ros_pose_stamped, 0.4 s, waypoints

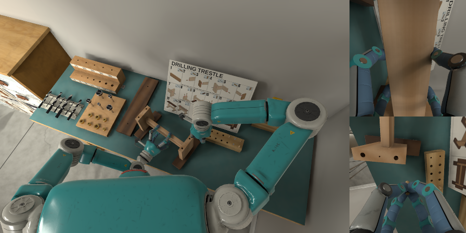R 328 -234 200, -1 -1 -100, 18 -98 1, 1, tips 0 -7 122, 6 0 122, 0 8 123, -8 0 123. L 397 -68 89, 78 -62 -2, 45 54 71, 78, tips 0 48 123, 44 0 123, 0 -43 122, -49 0 122. Base. Camera 28 -166 1025, 44 4 -90, -4 -100 -7
right_pose: {position: {x: 0.3281, y: -0.2343, z: 0.1996}, orientation: {x: 0.996, y: 0.090, z: -0.003, w: 0.004}}
right_gripper: {position: 0.0012}
right_thumb: {thumb_x: 0.0000, thumb_y: -0.0068, thumb_z: 0.1224}
right_index: {index_x: 0.0063, index_y: 0.0000, index_z: 0.1223}
right_middle: {middle_x: 0.0000, middle_y: 0.0079, middle_z: 0.1232}
right_ring: {ring_x: -0.0085, ring_y: 0.0000, ring_z: 0.1231}
left_pose: {position: {x: 0.3966, y: -0.0678, z: 0.0886}, orientation: {x: 0.479, y: 0.530, z: 0.043, w: 0.699}}
left_gripper: {position: 0.0779}
left_thumb: {thumb_x: 0.0000, thumb_y: 0.0481, thumb_z: 0.1225}
left_index: {index_x: 0.0442, index_y: 0.0000, index_z: 0.1226}
left_middle: {middle_x: 0.0000, middle_y: -0.0433, middle_z: 0.1224}
left_ring: {ring_x: -0.0493, ring_y: 0.0000, ring_z: 0.1220}
base: {forward: 0.0000, left: 0.0000, turn_left: 0.000}

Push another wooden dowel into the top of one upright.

right_pose: {position: {x: 0.2978, y: -0.1676, z: 0.2228}, orientation: {x: 0.998, y: 0.056, z: -0.005, w: 0.002}}
right_gripper: {position: 0.0000}
right_thumb: {thumb_x: -0.0010, thumb_y: 0.0133, thumb_z: 0.1084}
right_index: {index_x: -0.0208, index_y: 0.0000, index_z: 0.1012}
right_middle: {middle_x: -0.0020, middle_y: -0.0231, middle_z: 0.0982}
right_ring: {ring_x: 0.0224, ring_y: 0.0000, ring_z: 0.0972}
left_pose: {position: {x: 0.3966, y: -0.0678, z: 0.0893}, orientation: {x: 0.480, y: 0.531, z: 0.044, w: 0.697}}
left_gripper: {position: 0.0632}
left_thumb: {thumb_x: 0.0000, thumb_y: 0.0040, thumb_z: 0.1074}
left_index: {index_x: -0.0159, index_y: -0.0040, index_z: 0.0866}
left_middle: {middle_x: 0.0080, middle_y: 0.0137, middle_z: 0.0834}
left_ring: {ring_x: 0.0047, ring_y: -0.0030, ring_z: 0.0959}
base: {forward: -0.0007, left: 0.0001, turn_left: -0.001}
